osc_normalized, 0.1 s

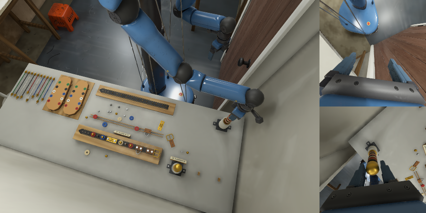R 586 40 1038, 0 0 -100, 21 -98 0, 44. L 237 238 1025, 0 0 -100, 0 100 0, 94. Base. Camera 607 -420 1953, -30 18 -94, 59 80 -4

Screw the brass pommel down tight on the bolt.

[0.000, 0.000, 0.000, 0.000, 0.000, 0.000, 0.49, 0.000, 0.000, 0.000, 0.000, 0.000, 0.000, -1.00, 0.000, 0.000, 0.000]
